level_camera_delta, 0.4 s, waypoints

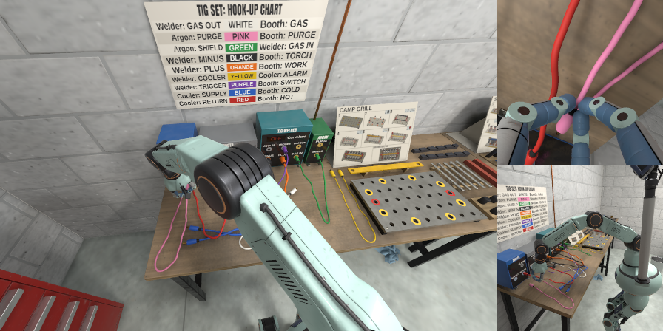R -268 624 446, -2 99 17, -99 0 -13, 3, tips 0 -14 147, 4 4 148, -8 6 144. Base. Head -8 46. Camera 685, 0 72 69, 100 0 0

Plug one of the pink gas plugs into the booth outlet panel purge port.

R514416460499502500497t500511495i485490490m506495496 B500500500
